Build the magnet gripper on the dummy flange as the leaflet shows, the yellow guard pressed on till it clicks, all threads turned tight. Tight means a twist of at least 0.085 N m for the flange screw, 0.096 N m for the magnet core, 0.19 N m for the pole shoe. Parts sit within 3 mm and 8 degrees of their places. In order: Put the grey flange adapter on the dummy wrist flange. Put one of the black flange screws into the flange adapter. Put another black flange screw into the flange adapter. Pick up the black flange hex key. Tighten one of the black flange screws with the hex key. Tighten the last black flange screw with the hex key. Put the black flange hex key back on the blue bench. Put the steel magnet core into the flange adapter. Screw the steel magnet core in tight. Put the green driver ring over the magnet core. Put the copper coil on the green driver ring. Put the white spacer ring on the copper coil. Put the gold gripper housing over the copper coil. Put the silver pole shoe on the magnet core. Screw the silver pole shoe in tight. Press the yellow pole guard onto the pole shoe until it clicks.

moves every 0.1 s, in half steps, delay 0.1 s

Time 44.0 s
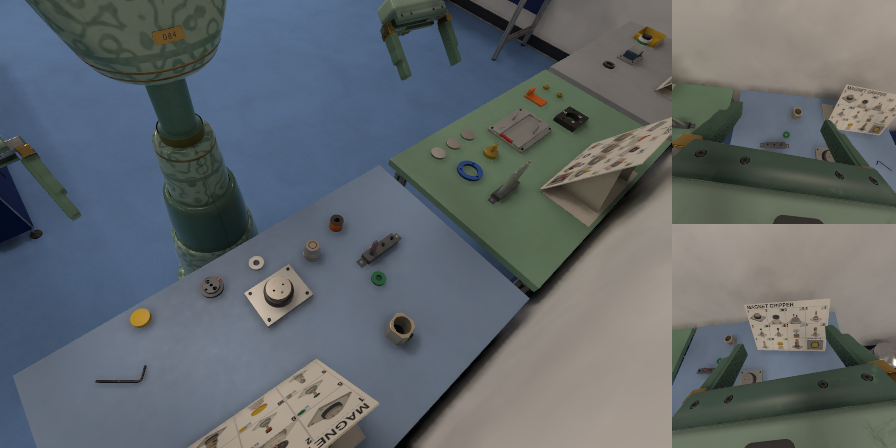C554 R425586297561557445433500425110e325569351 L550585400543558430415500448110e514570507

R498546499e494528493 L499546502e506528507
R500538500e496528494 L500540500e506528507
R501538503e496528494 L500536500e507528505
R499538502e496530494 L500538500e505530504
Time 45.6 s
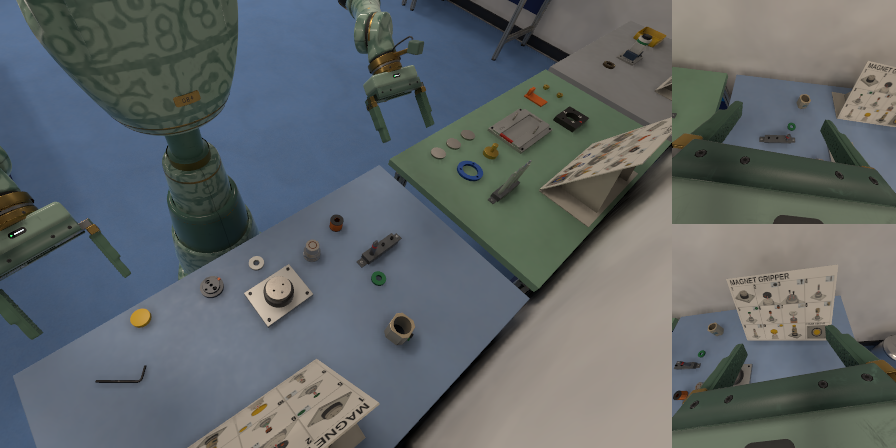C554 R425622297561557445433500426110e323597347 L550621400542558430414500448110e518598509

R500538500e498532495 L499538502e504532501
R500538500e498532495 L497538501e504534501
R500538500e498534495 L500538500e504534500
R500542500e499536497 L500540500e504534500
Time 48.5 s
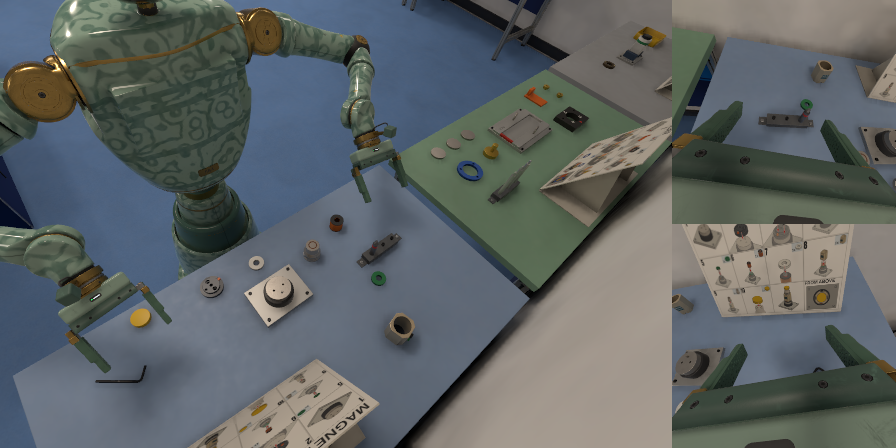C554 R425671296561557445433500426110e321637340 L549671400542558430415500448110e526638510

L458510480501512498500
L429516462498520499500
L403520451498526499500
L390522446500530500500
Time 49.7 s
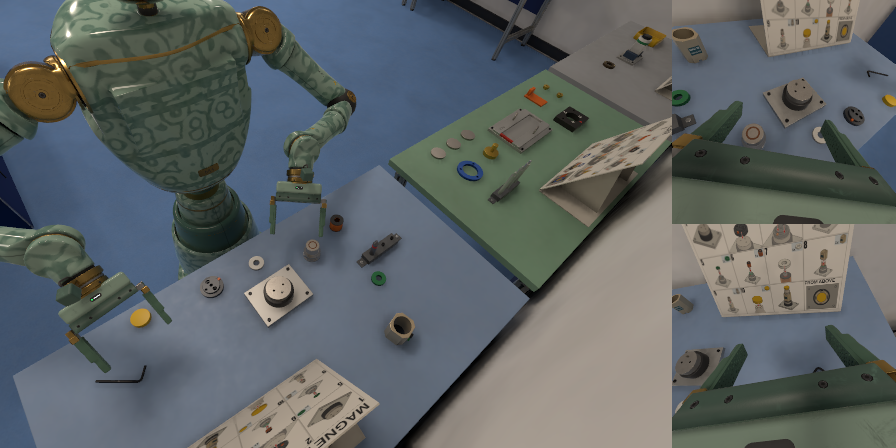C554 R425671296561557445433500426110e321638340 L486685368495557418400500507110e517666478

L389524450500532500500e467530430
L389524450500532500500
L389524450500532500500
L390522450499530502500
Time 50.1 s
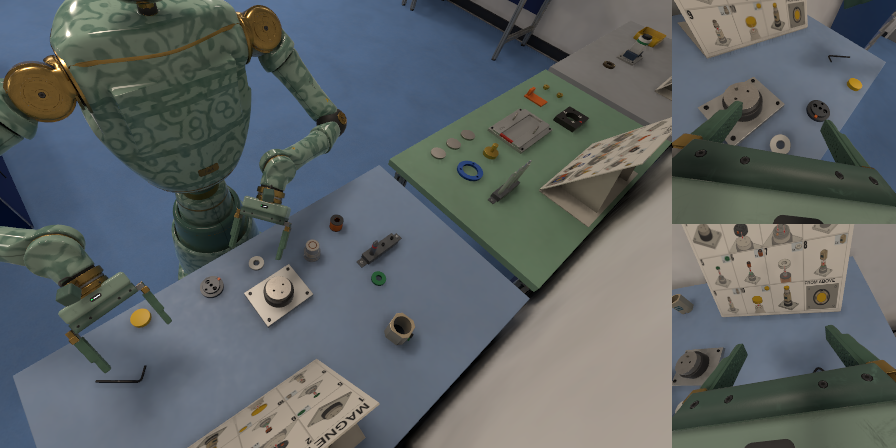C554 R425671297561557445433500426110e321637340 L461691357475557421405501531110e510671461

L395522454499528502500e463508428
L419518465500522500500e467504445
L446510478500516500500e480500463
L476504491e492498482
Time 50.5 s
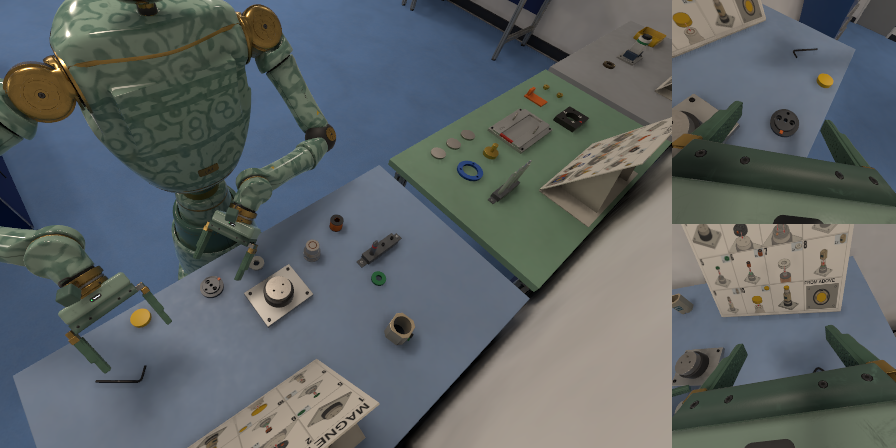C554 R425671296561557445433500426110e321637340 L443695349462556427411501546110e503672449

hold
hold
L499500502
hold
L500500500
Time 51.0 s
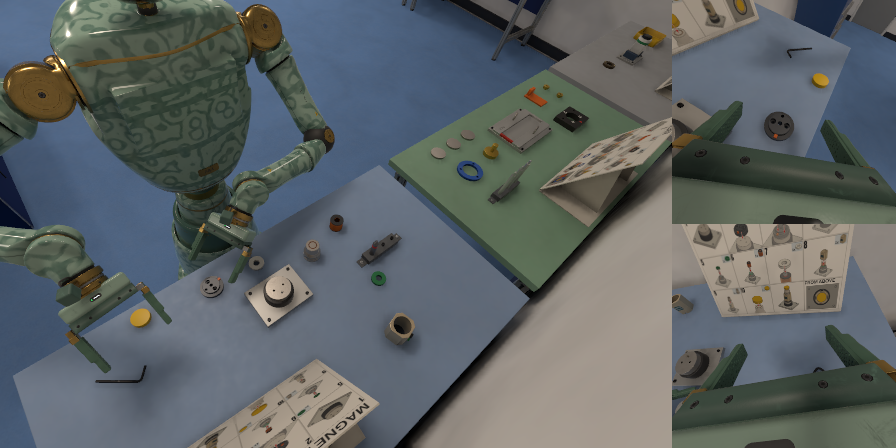C554 R425671296561557445433500426110e321637340 L442695349462556427412501547110e503672448

hold
hold
L499506497500502500494
L496518494500502500478
L493532491e494502493
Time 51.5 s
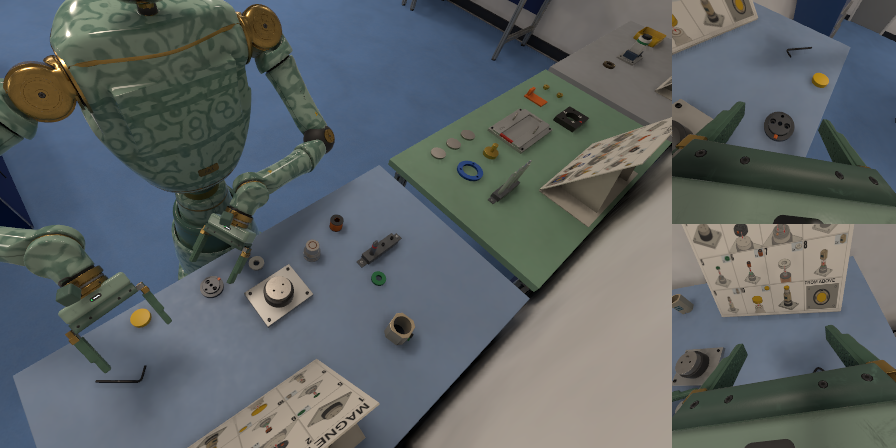C554 R425671296561557445433500426110e321637340 L442697348461556427412500548088e502672448

L490542488499500502490e496498488
L490546486e497494484
L492542488e497492484
L493534491e497492486
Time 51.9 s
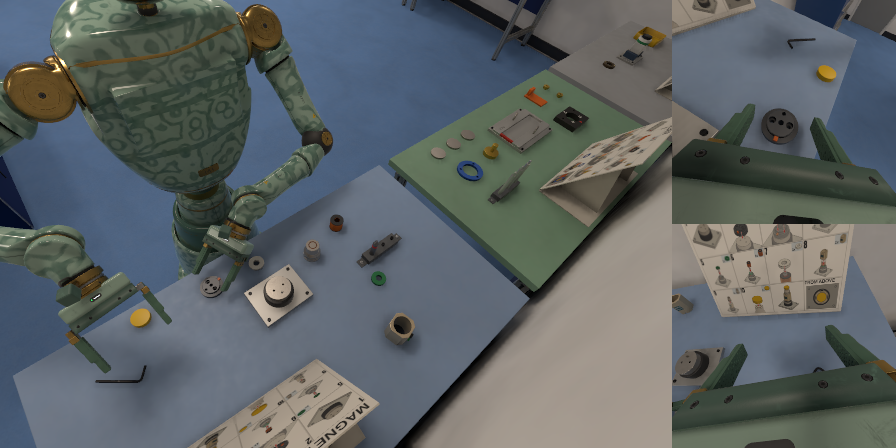C554 R425671296561557445433500426110e321637340 L440707345461556427412500547078e502671444

L496526494e497496490
L499514497e500498496
hold
hold
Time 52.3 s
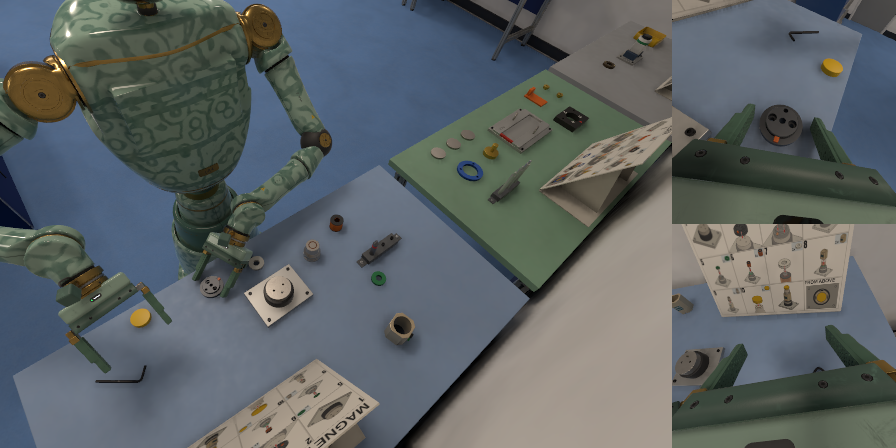C554 R425671296561557445433500426110e321637340 L440710344461556427412500547078e501670443

L499498502500500500460
L499500502500500500460
L500500500500500500460
L500500500500500500490
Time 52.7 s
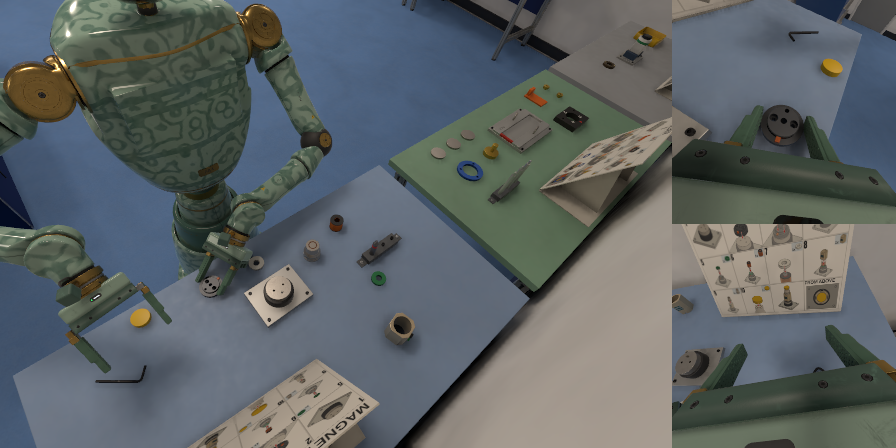C554 R425671297561557445433500426110e321637340 L440710344461556427412500547057e501670443

L500500500500500500490
L500500500500500500490
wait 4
Le507490492
L498500499e520472480
Le525460473
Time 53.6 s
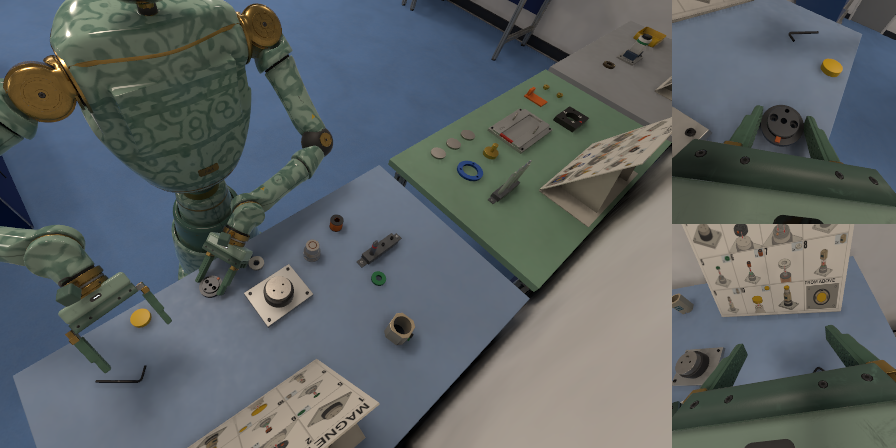C554 R425671297561557445433500426110e321638340 L440710344461556427412500547057e503668441

L497498501500502500500e524456471
Le522454470
Le515462476
hold
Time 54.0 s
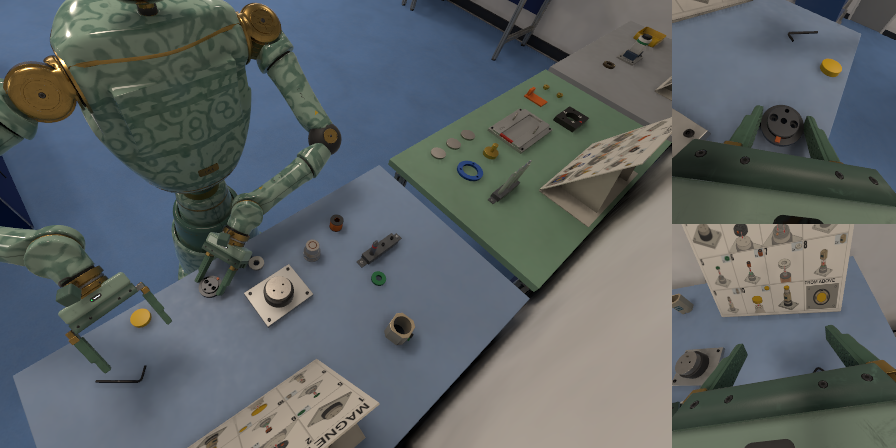C554 R425671296561557445433500426110e321637340 L440710344460556427412500548057e507659435

hold
L499496502
L502480501498496499500
L507464498498490499500
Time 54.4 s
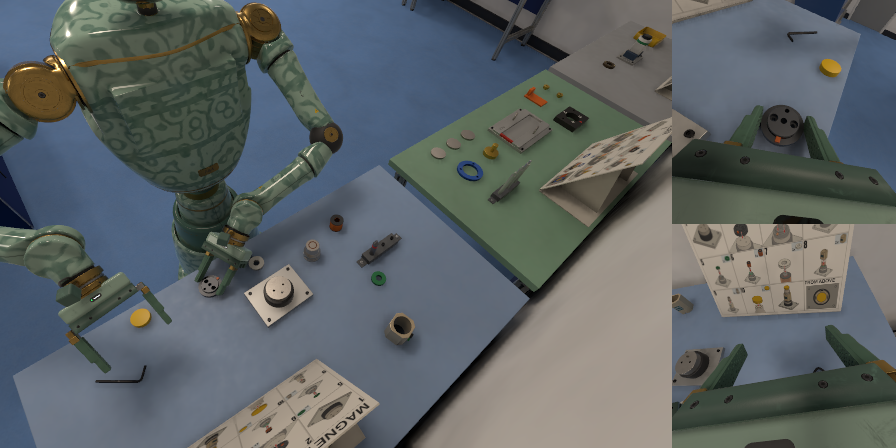C554 R425671296561557445433500426110e321637340 L440709344461556427412500547057e508658435

L520464497499472502500
L536472496499452502500
L544476497497442501500
L546478498498440499500
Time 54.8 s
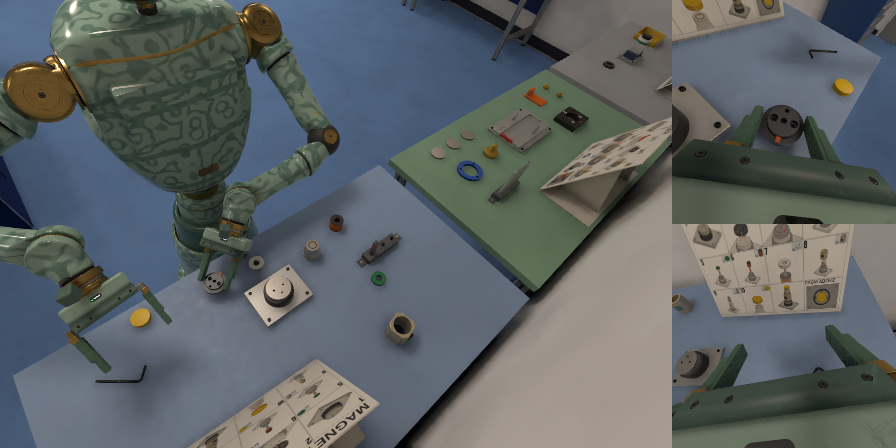C554 R425671297561557445433500426110e321637340 L446702343484556418402500519057e503667440

L547480501500440500500
L544480502500438500500
L544480504498438499500
L544482504498440499500
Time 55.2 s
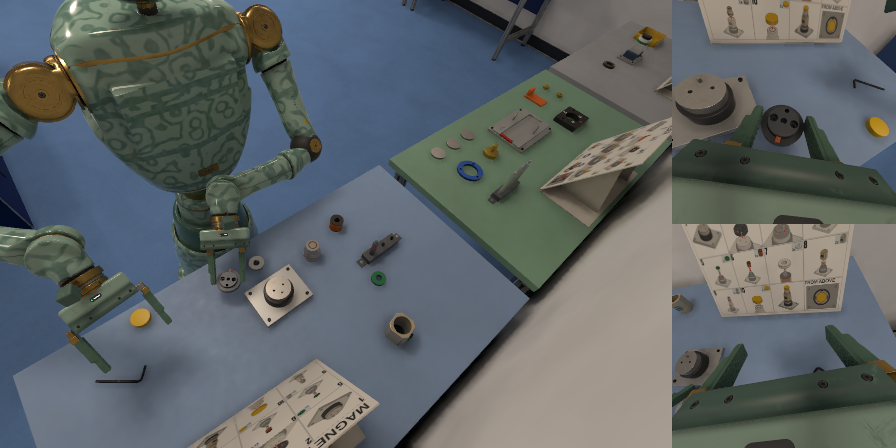C554 R425671296561557445433500426110e321637340 L456698343521556420403500474057e490676441

L543482505500440500500
L541482509500440500500
L541482511501440498500
L534484511501446498500
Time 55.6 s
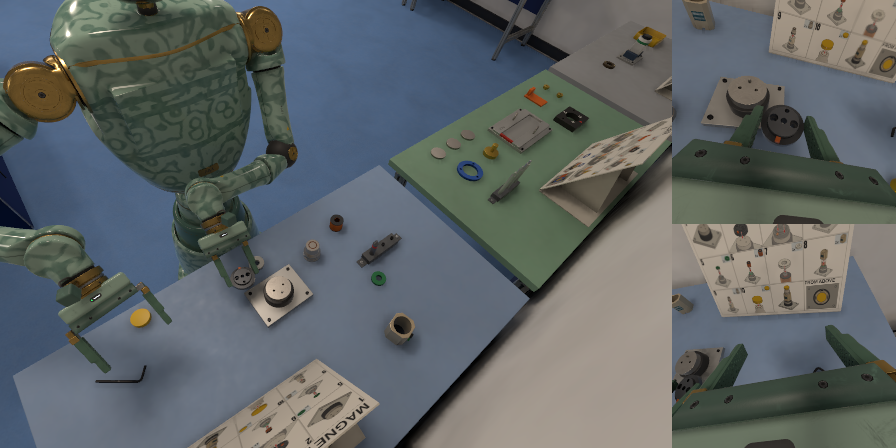C554 R425671296561557445433500426110e321637340 L465694344554555437424501435057e472681438

L521490508500466500500
L507496505500486500500
hold
hold
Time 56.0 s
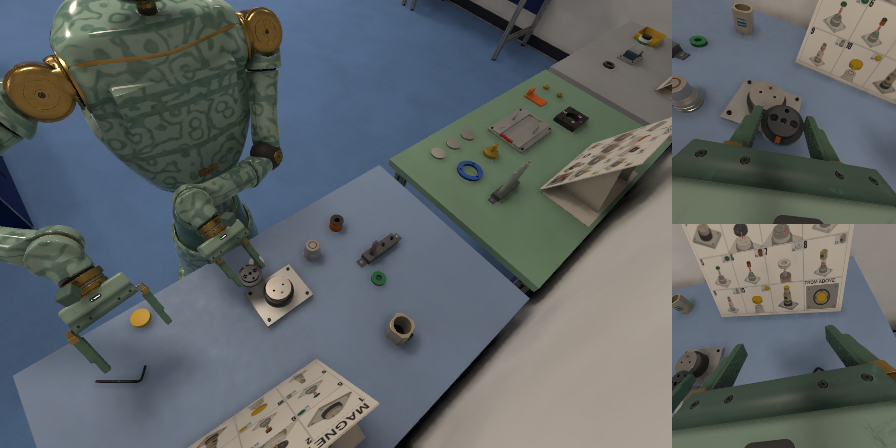C554 R425671297561557445433500426110e321637340 L468693345564555446435501424057e465680436

hold
L508498496
L521498495
L538500491500502500500e534492496
L549500489e543490495
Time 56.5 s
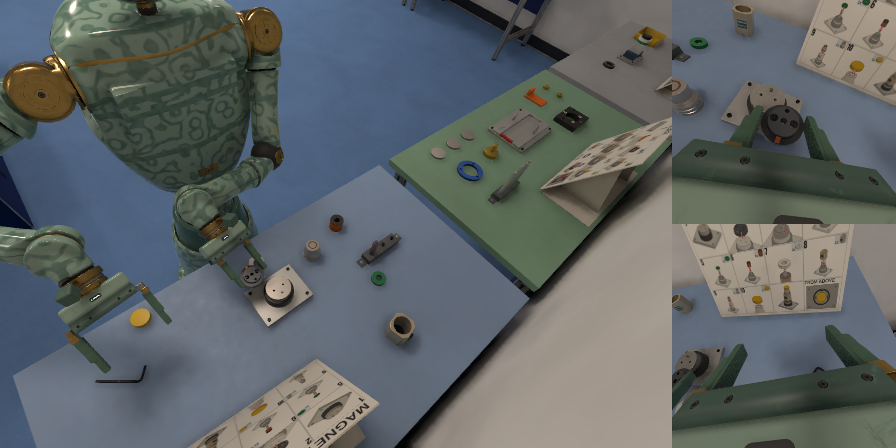C554 R425671296561557445433500426110e321637340 L471693344563555446434501424057e469679435

L556500487503502499500
L554500486
L540498490
L526500495
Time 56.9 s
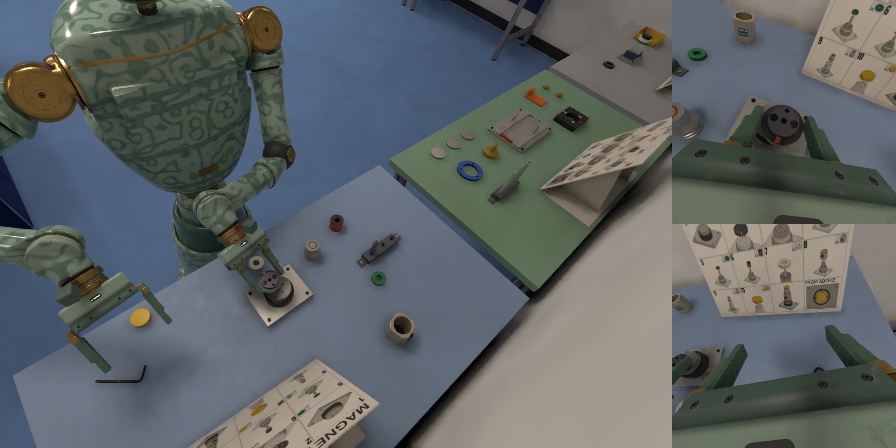C554 R425671296561557445433500426110e321637340 L483693341563556446434502425057e477677434

L511506498
L504514501
L499518502
L497518501
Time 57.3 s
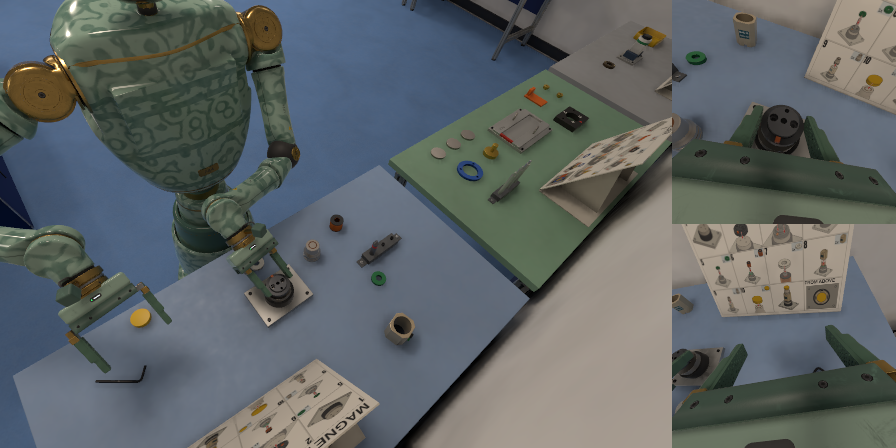C554 R425671296561557445433500426110e321637340 L485695340563555446434502425057e478677435

L499510502
hold
hold
L500500500
L500496500504500501500
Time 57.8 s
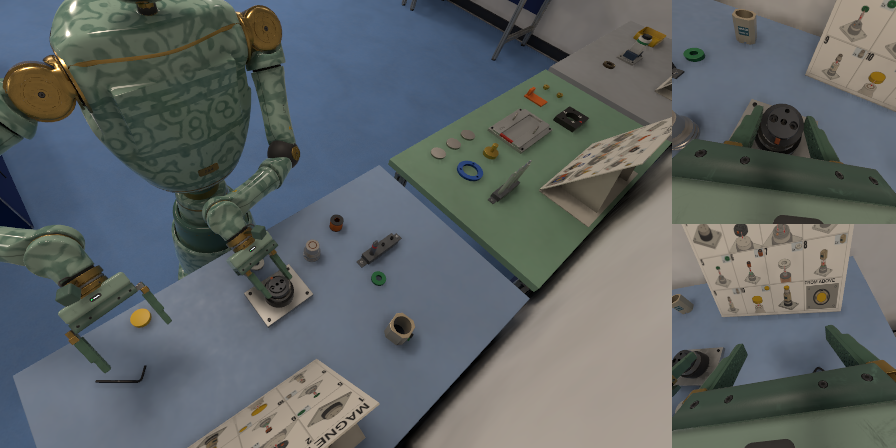C554 R425671297561557445433500426110e321637340 L485697340563555445434502425057e478677435

L500496500506500507500
L502498501510500512500
L501500503513500518500
L501500503511500515500
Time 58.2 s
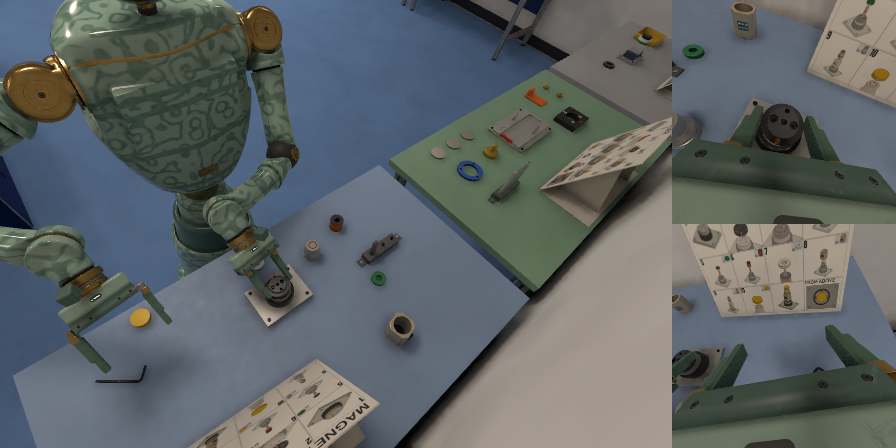C554 R425671296561557445433500426110e321637340 L485696340559562449434502425057e477676433

L499504502505500508500
L499508502
hold
hold
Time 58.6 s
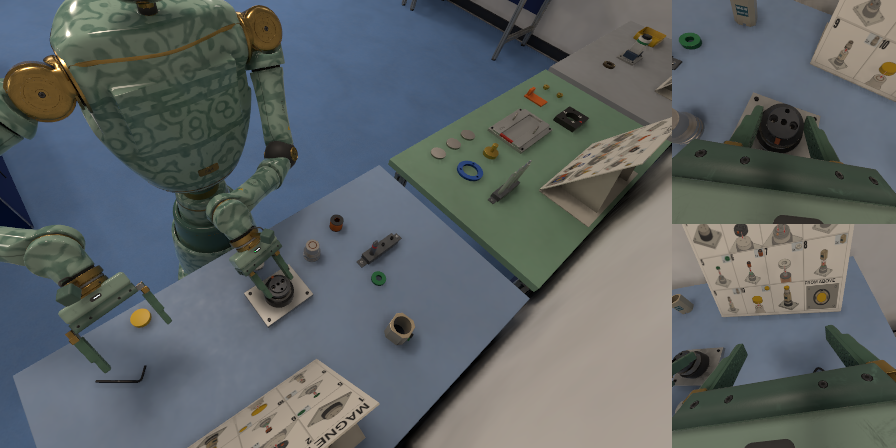C554 R425671297561557445433500426110e321637340 L485698341556568452434501425057e477676433

L500500500
L500500500500500500500
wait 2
L500500500
L500502500
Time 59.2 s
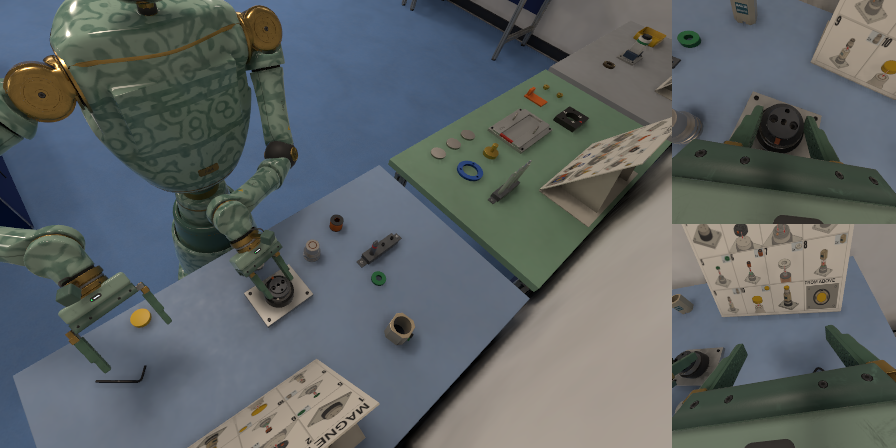C554 R425671297561557445433500426110e321637340 L486698341556568452434501425057e477676433

hold
L500502500500500500516
hold
hold
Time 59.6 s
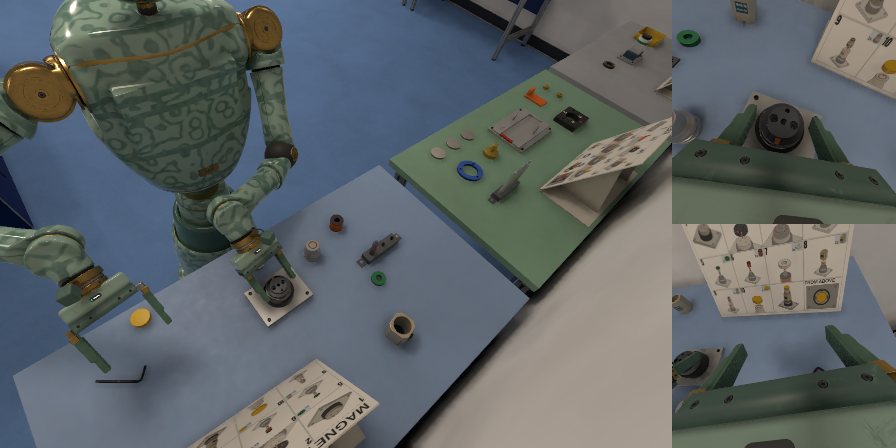C554 R425671296561557445433500426110e321637340 L486698340556568452434501425073e477676433

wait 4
Le508496496
L498498499e531484490
Le553468484
L499498497500502500500e561458480
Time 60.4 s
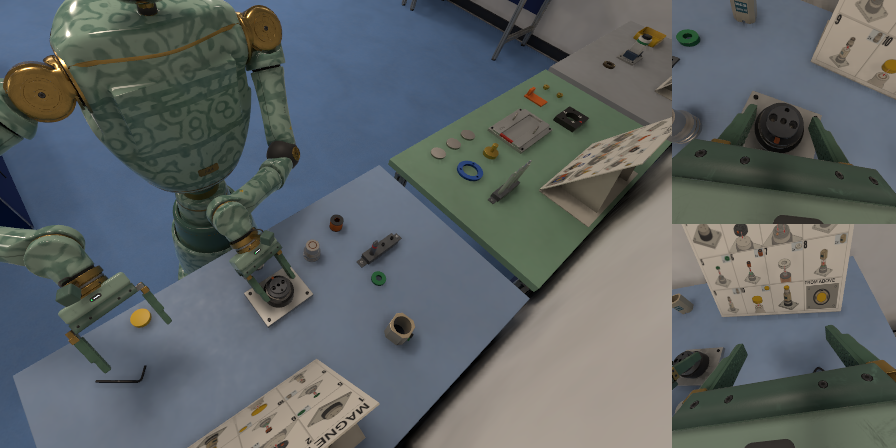C554 R425671296561557445433500426110e321637340 L485698340556568452434501425073e483673431

Le560450478
L498498499e555444474
L498498499e549438471
L498498499e544432469
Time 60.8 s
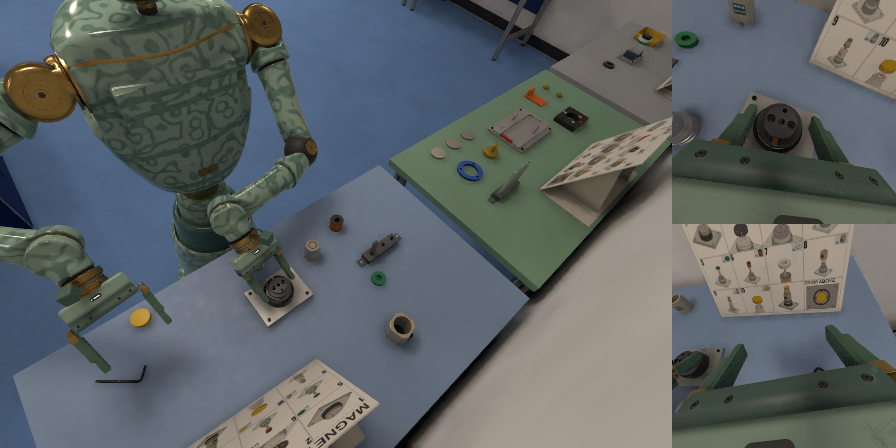C554 R425671296561557445433500426110e321638340 L485698340556567452434502425073e495661426

L498498499500502500500e538426467
Le526432471
hold
hold
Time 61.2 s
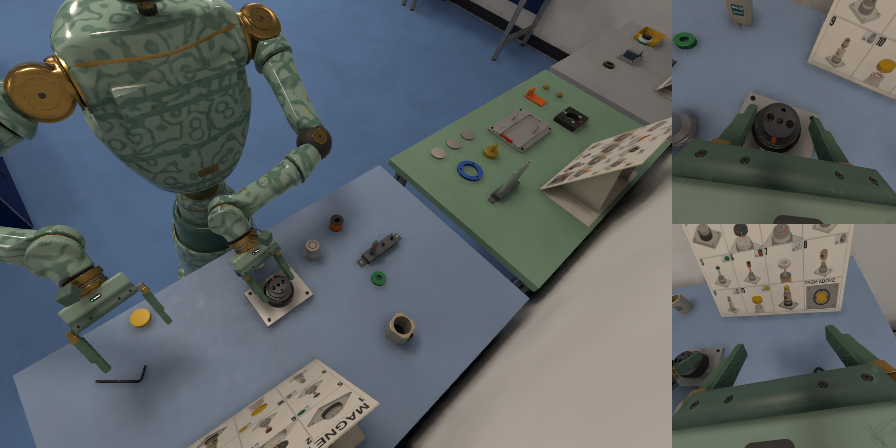C554 R425671296561557445433500426110e321637340 L486698340556567452433502425073e500649420

hold
L497498501
L491490507
L484478515499498502500
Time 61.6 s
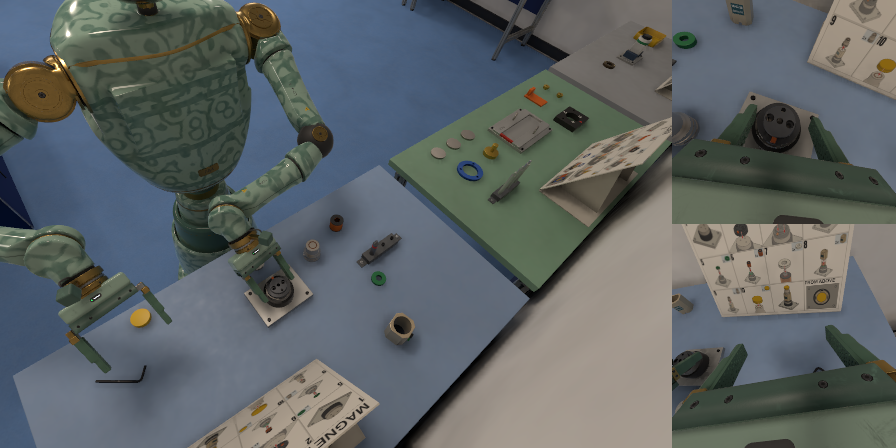C554 R425671296561557445433500426110e321637340 L485698341556568452433502425073e500649420

L479464526496494505500e507498503
L479458533492488510503e510500508
L501462532483472523500
L526472527473454539500
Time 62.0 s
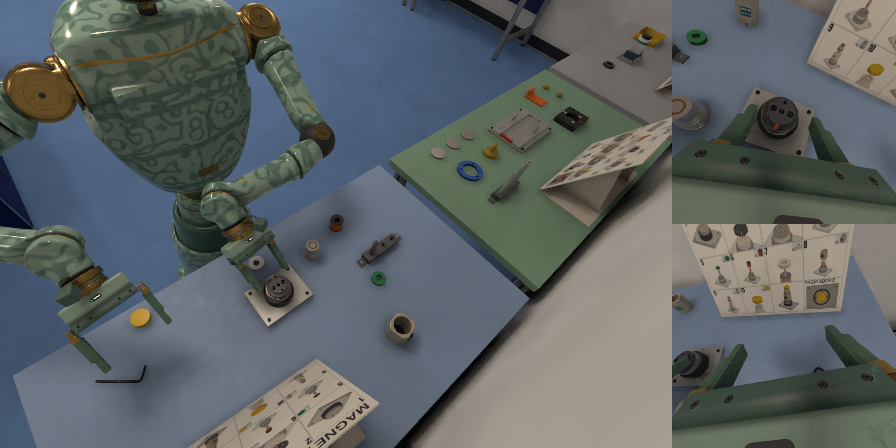C554 R425671296561557445433500426110e321637340 L481690346555569452439494421076e503650423

L544482525469442548500
L550486525466436551505
L553490524466432549500
L553494524469430548503e515520533
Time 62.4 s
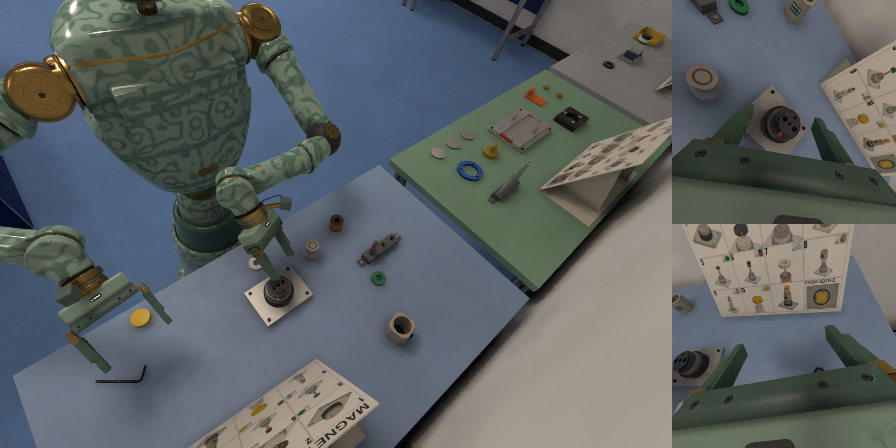C554 R425671296561557445433500425110e321637340 L490686352548577458487459410081e507656431

L553496524470428546500e514516531
L555496525470428544503
L554498527473426543500
L552500526476424542500
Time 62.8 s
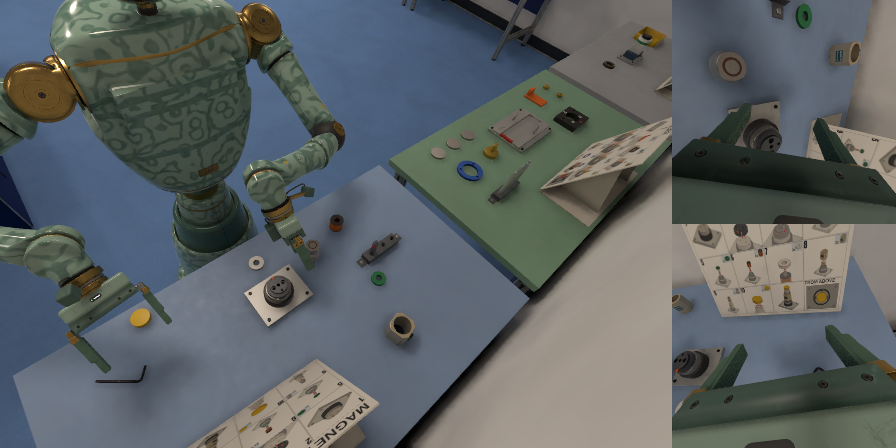C554 R425671296561557445433500425110e321637340 L502685357541584465550447432087e509660438

L551500523476424540500
L553500524477422538505
L554502527480420537500
L552502526482420536503e508502514
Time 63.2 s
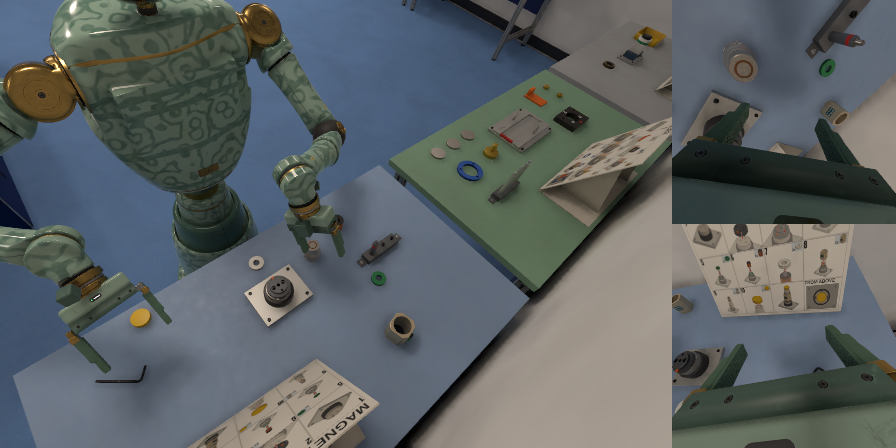C554 R425671296561557445433500426110e321637340 L513685362533590472591462484092e510662443

L550504525485418535500
L552504526485418533503
L550506525489416530500
L550506525489416528500
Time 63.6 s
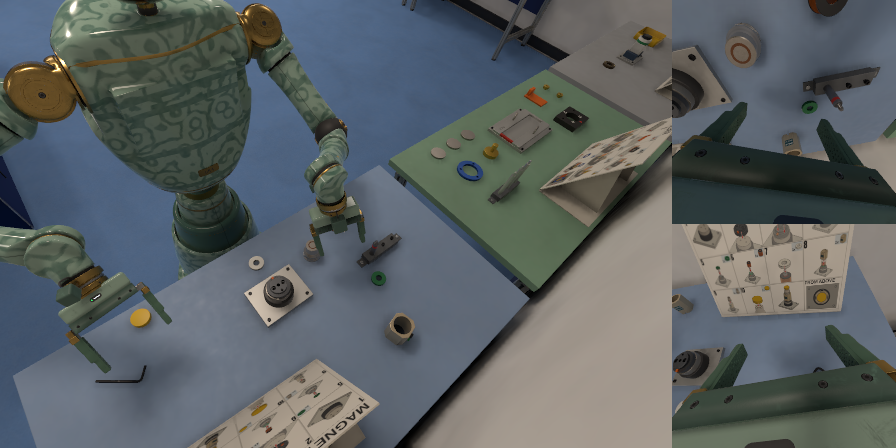C554 R425671296561557445433500426110e321637340 L525686368524595480588488546098e511662444

L551506523490416526500
L552506526495414526505
L550508525495414524500
L548510525498414523503
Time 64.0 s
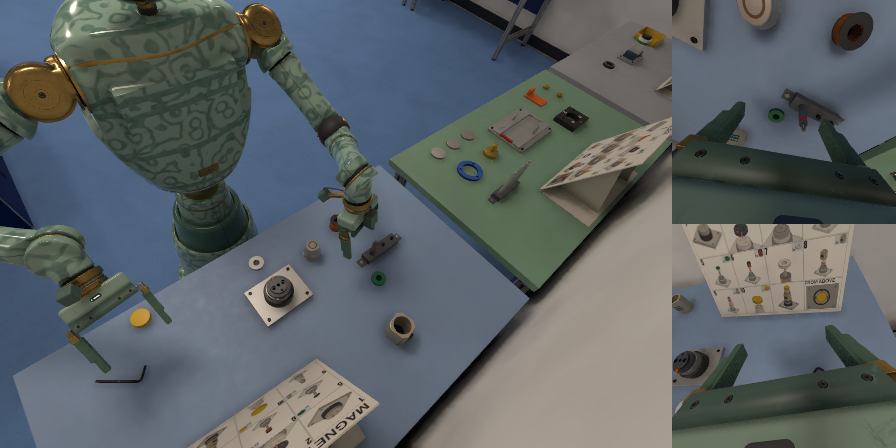C554 R425671296561557445433500426110e321637340 L536687373515598488541505591103e514660445

L550512525501412520500
L548514525502412518503
L547518524503414514500
L543520523506418513500
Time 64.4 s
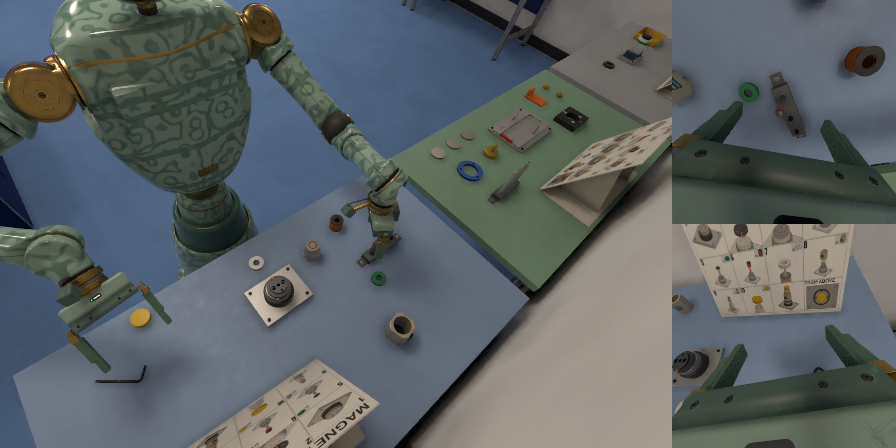C554 R425671296561557445433500426110e321637340 L547691378506600495474506596109e516655443

L532514516505436510500
L519510511502458505500
L509504505502480501500
L501500503500494500500
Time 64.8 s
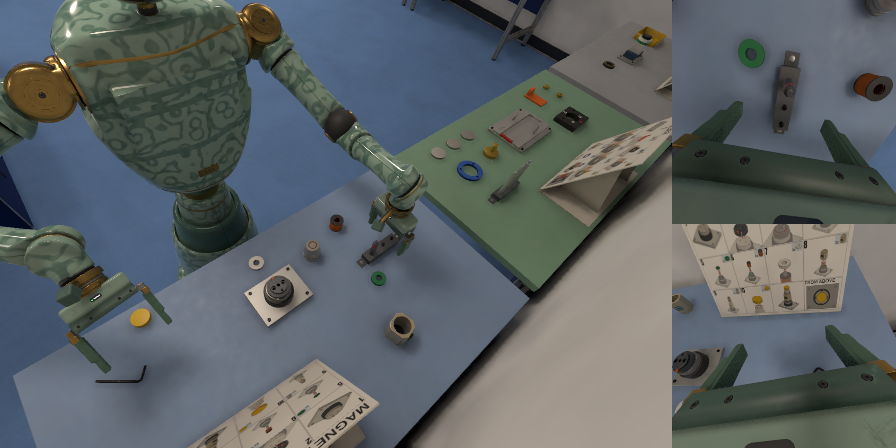C554 R425671296561557445433500426110e321638340 L554694381500600500436500577109e517653441

hold
L500500500
hold
hold
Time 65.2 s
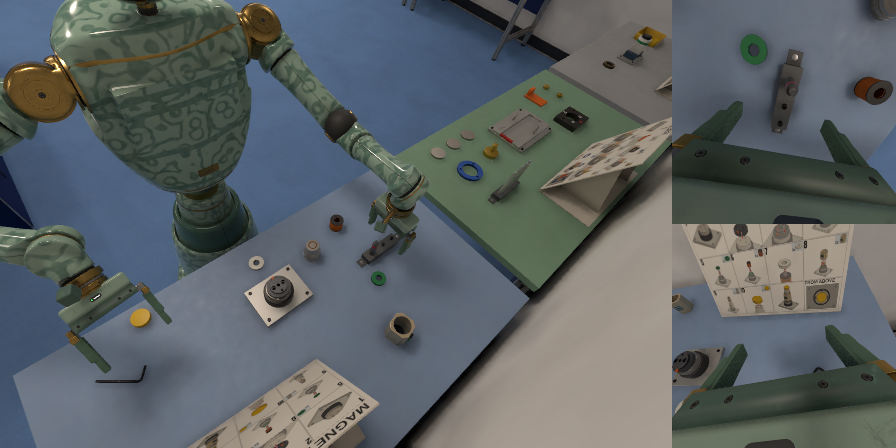C554 R425671296561557445433500426110e321638340 L554694381500600500435500576109e517653441

hold
L499510502500500500463
L500522504500500500460
L500528504500500500460
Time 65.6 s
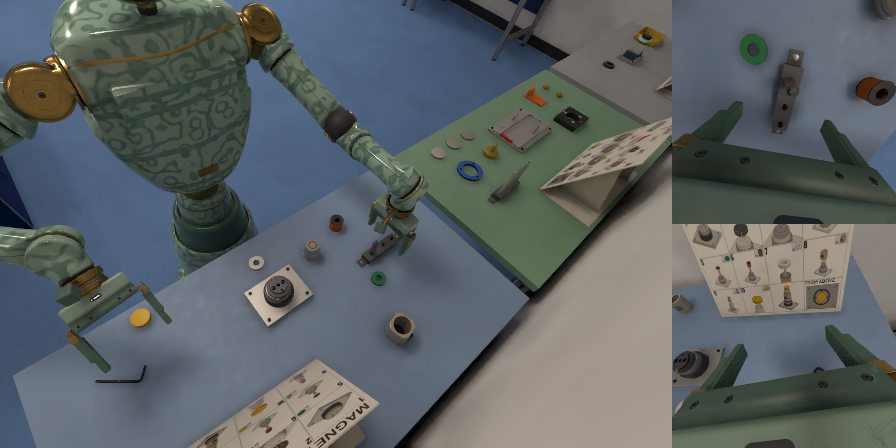C554 R425671296561557445433500426110e321638340 L554696381500600500436500576079e516653442

L500526504500500500460
L499526504500500500460
L499524502500500500471
L499522502
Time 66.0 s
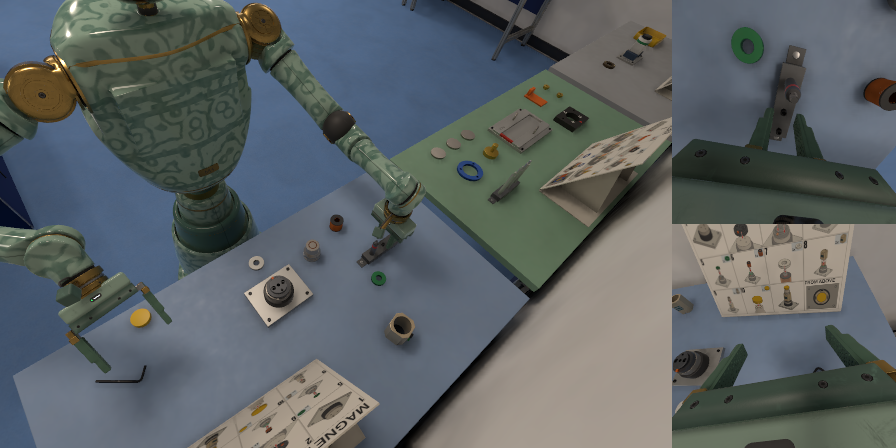C554 R425671296561557445433500426110e321638340 L554702382500600500435500576023e516655442

L499518502
L500510500
hold
L500500500
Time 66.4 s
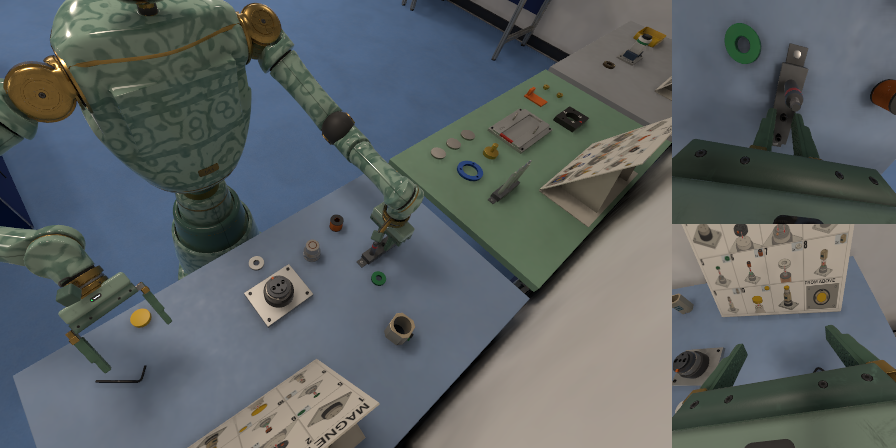C554 R425671296561557445433500426110e321637340 L554705382500600500435500576023e515656442

L500500500498500499477
hold
L499498502500500500500
hold
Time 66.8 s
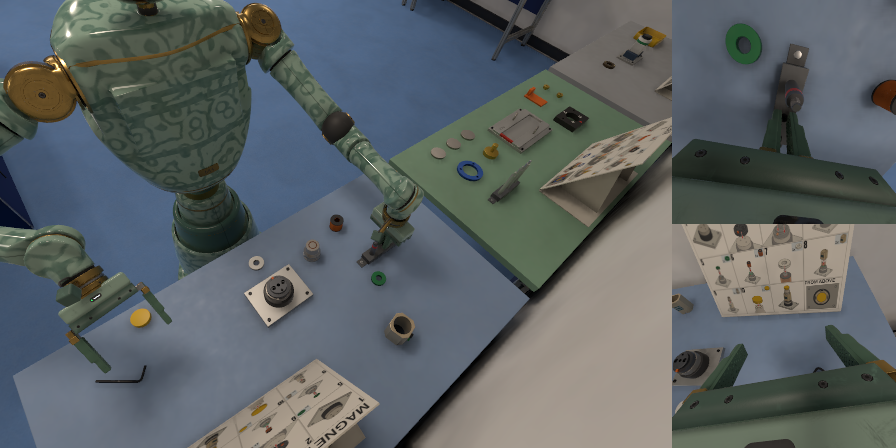C554 R425671296561557445433500426110e321637340 L554705382500600500435500576009e515656443

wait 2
L500486500
L495472502
L470460512500506500500
L440454522500512500500
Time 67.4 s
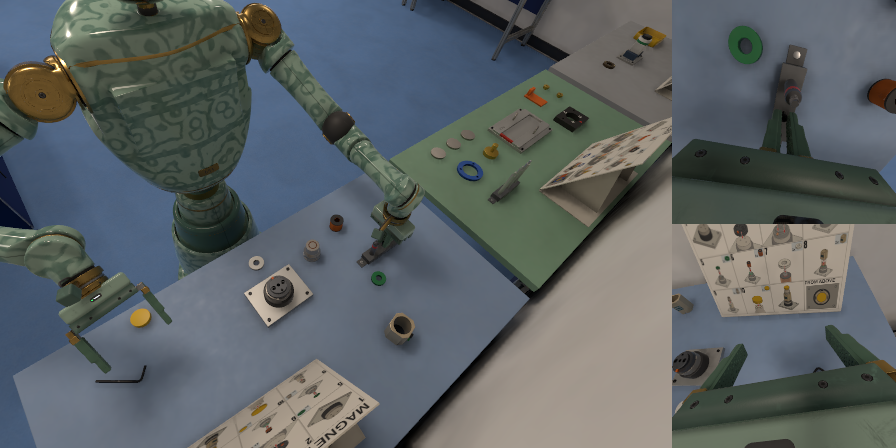C554 R425671296561557445433500426110e321637340 L553701382500600499436501577009e515657445

L416452518500518500500e517510547
L401456503500520500500e539474545
L391464489501520503500e545448523
L388470475501522503500e549420501
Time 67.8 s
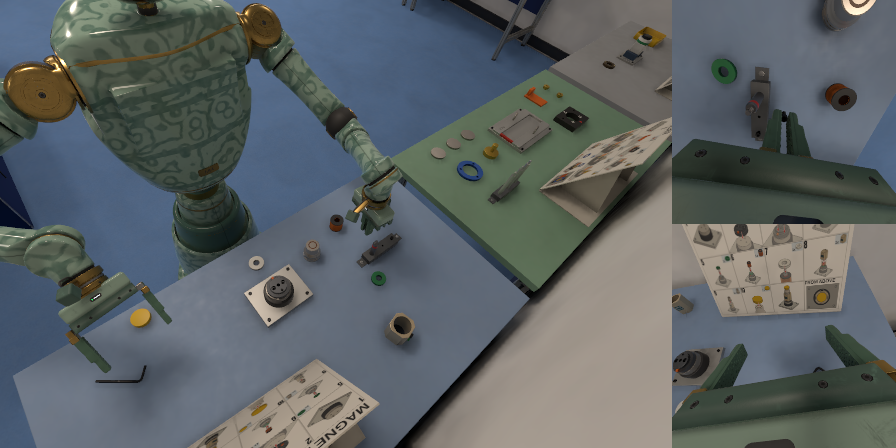C554 R425671297561557445433500426110e321637340 L534691385502600499447502585009e522654453

L390478463501522503500e540410474
L395486456500520504500e516420452
L399490445501520503500e490446434
L404492436499520502500e469476422
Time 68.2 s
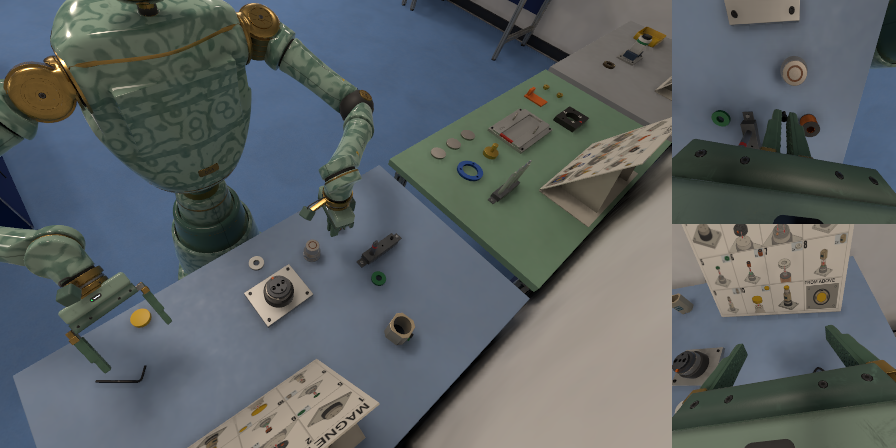C554 R425671296561557445433500426110e321637340 L510688376501600500461500592009e525638443

L410498426499520502500e453494416
L420500417500520500500e438500415
L435506411498520499500
L449510408498520499500
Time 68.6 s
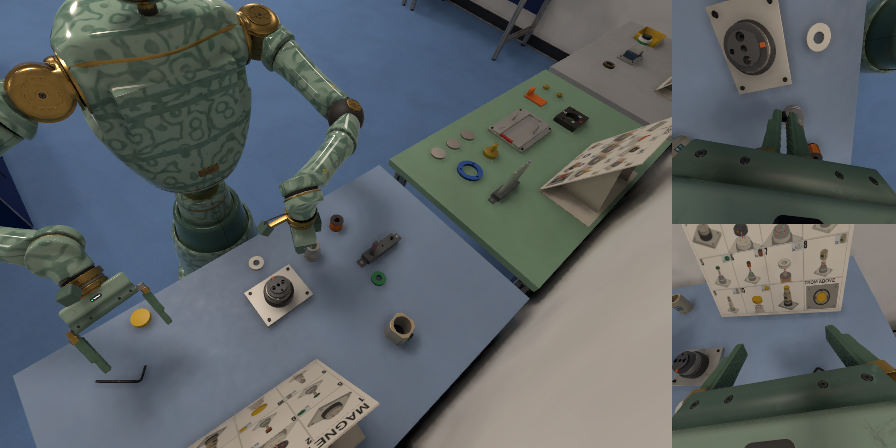C554 R425671296561557445433500426110e321638340 L492688359500600501475499597009e512637424

L468510426498514499500
L485508449498510499500
L497504475
L501500492
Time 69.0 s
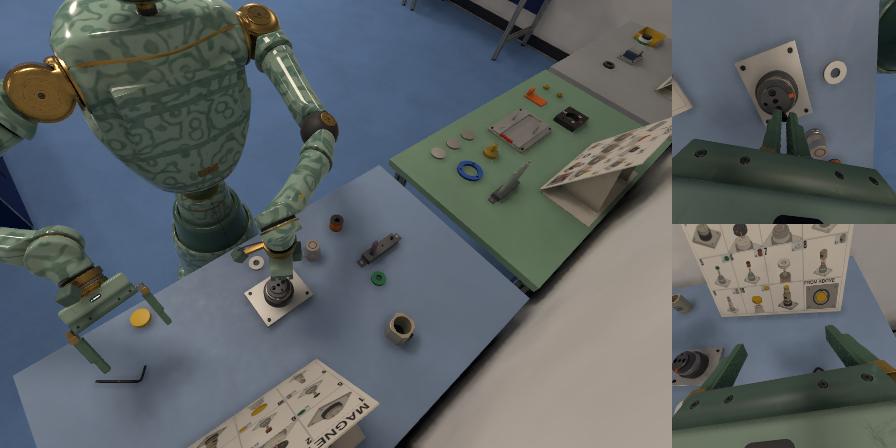C554 R425671296561557445433500426110e321638340 L486690345500600501485499599009e500637414

hold
hold
hold
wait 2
L501498503
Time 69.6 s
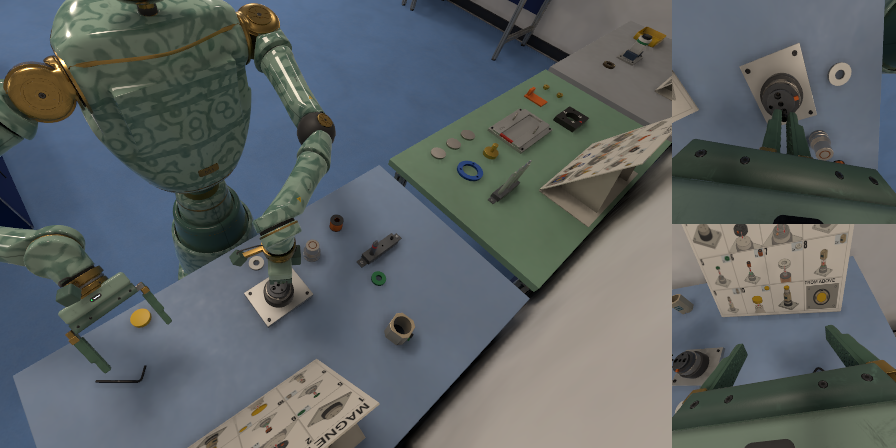C554 R425671296561557445433500426110e321638340 L486690344500600500485500599009e500637414

hold
hold
hold
L502506501504500501500
L502512501508500501500
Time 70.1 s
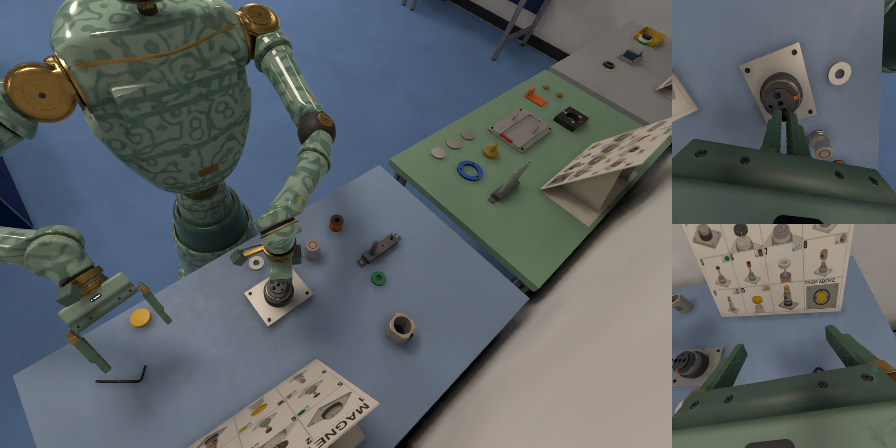C554 R425671296561557445433500426110e321638340 L487690345500600501485499599009e500637414

L502514501506500500500
L500512500
L499514502
L499514502
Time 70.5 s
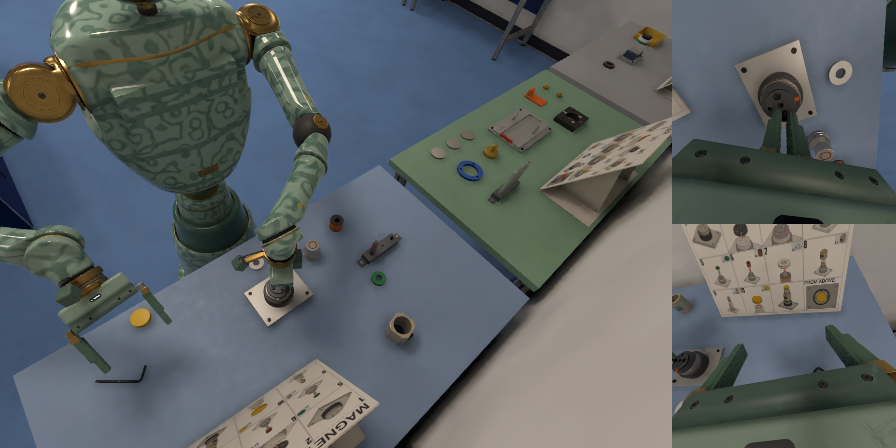C554 R425671296561557445433500426110e321638340 L487693344500600504485496599009e498637413

L500512500
L500512500
L499508502
hold
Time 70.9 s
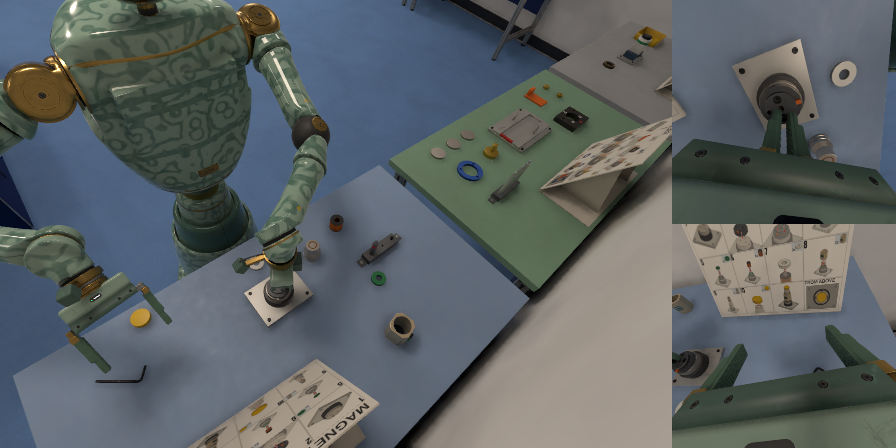C554 R425671296561557445433500426110e321638340 L487696344500600504485496599009e497638413

hold
L499502502502500501510
L499500502502500501495
L500498504
